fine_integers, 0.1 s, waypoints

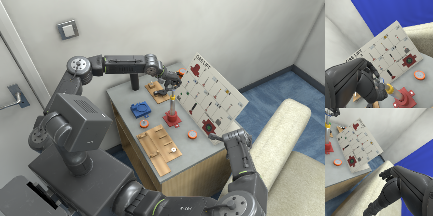R 466 -326 1046, 0 0 -100, 100 0 0, 81, tips 13 -10 103, 18 89 104, 3 90 105, -11 90 102, -24 88 86. L 645 55 988, -5 -12 -99, -89 46 -1, 10, tips 15 -23 91, 15 -53 92, 5 -37 56, -8 -35 50, -18 -34 45. Base. Camera -88 -389 1865, 53 37 -77, 56 -83 -1
46614,-32584,104625,-22177,-22211,23,8060,1252,-1035,10329,1775,8899,10427,330,8962,10528,-1055,8990,10218,-2367,8784,8576,64476,5519,98801,15682,-25924,1210,1011,1500,-2267,9073,1463,-5338,9198,534,-3738,5602,-826,-3493,4999,-1806,-3361,4519,0,0,0

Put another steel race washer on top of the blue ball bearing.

46597,-32561,104639,-22186,-22219,18,8060,1252,-1034,10329,1776,8898,10428,330,8961,10529,-1056,8989,10218,-2367,8783,8577,64522,5550,98808,15702,-25960,1213,1217,1502,-2054,9077,1469,-5387,9184,536,-3741,5575,-828,-3492,4932,-1743,-3364,4523,7,-3,-2
